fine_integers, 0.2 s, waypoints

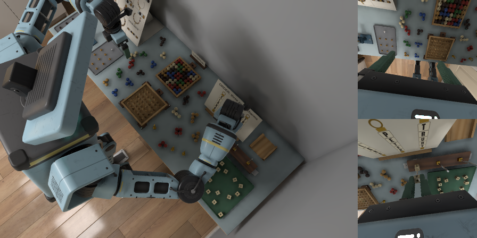R 553 -323 147, 0 -1 -100, 19 -98 0, 15. L 381 193 292, 0 0 -100, 0 -100 0, 110. Base. Camera 215 -527 1310, 17 29 -94, 82 -57 -3
55333,-32286,14656,31227,2931,-28,1500,38144,19287,29167,31415,19,-10,11000,0,0,0

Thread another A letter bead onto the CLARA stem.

55246,-32340,13356,31232,2912,2,0,38135,19282,29198,31416,20,-3,11000,24,-9,2
